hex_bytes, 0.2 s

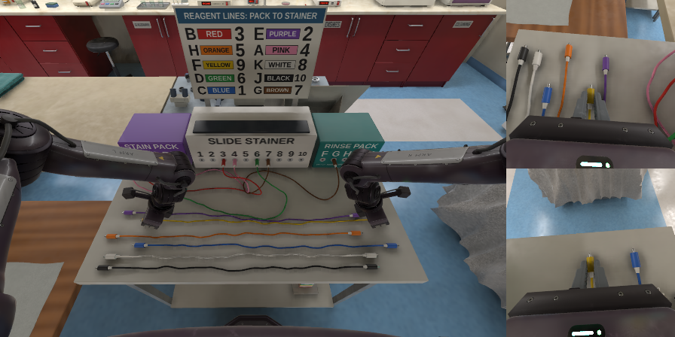R 409 646 324, 58 82 1, 2 0 -100, 12. L -341 646 321, -58 82 1, 2 0 100, 12. Base. Head 0 50. Camera 663, 0 77 64, 100 0 0

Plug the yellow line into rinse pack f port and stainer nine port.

800800800800800800FFF800800800800800800FFB800800800800800
